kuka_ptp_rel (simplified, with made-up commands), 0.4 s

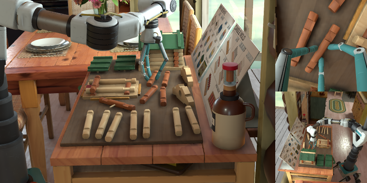R joints 78 47 -71 84 -102 96 70, 592 -235 29, 0 0 -100, -82 58 0, 31, tips 0 -15 201, 21 14 199, -22 13 199. Torso joints 311. Base. Camera -116 -1828 620, 35 87 -35, 92 -39 -4

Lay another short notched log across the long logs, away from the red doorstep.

PTP_REL {A1 1.79, A2 0.93, A3 0.88, A4 1.59, A5 1.37, A6 2.50, A7 0.40}
GRIP(15.9)
